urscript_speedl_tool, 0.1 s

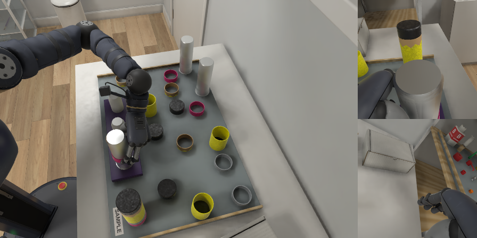R -158 519 -69, 0 100 0, 98 0 -22, 96, tips 15 -12 123, 21 106 124, 4 106 125, -13 107 122, -28 104 102. L -160 666 332, -47 85 -23, -46 -1 89, 53, tips 15 -11 124, 24 -80 125, 7 -80 126, -10 -43 56, -22 -42 51. Base. Camera 772, 2 83 56, 100 -2 0

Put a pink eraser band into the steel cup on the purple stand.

speedl(in_tool([0.000, 0.000, 0.000, 0.00, 0.00, 0.00]), a=5) # right
rq_move(0) # right
set_thumb([0.000, 0.000, 0.000]) # right
set_index([0.000, 0.000, 0.000]) # right
set_middle([0.000, 0.000, 0.000]) # right
set_ring([0.000, 0.000, 0.000]) # right
set_little([0.000, 0.000, 0.000]) # right
speedl(in_tool([-0.074, -0.003, 0.128, 0.00, 0.00, 0.00]), a=5) # left
rq_move(152) # left
set_thumb([0.000, 0.000, 0.000]) # left
set_index([0.000, 0.000, 0.000]) # left
set_middle([0.000, 0.000, 0.000]) # left
set_ring([0.000, 0.000, 0.000]) # left
set_little([0.000, 0.000, 0.000]) # left
set_base([0.000, 0.000, 0.00])
